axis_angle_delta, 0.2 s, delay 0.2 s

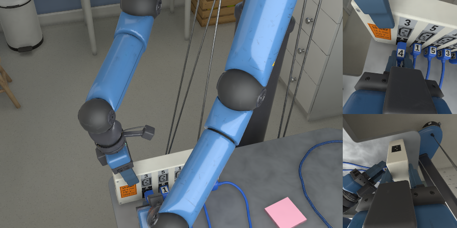R 420 142 100, -25 7 -97, -29 -96 0, 45. L 404 217 30, -21 -68 -70, -95 30 0, 21. Base. Camera 687 729 938, -39 -59 -70, -83 55 0

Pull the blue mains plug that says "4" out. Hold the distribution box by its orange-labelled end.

right position: -0.1 -0.1 -1.2; gripper: 3.5
left position: 0.2 -0.3 4.3; rotation: 0.18 0.93 -0.31 0.2; gripper: 0.0
base: 0.0 0.0 0.0
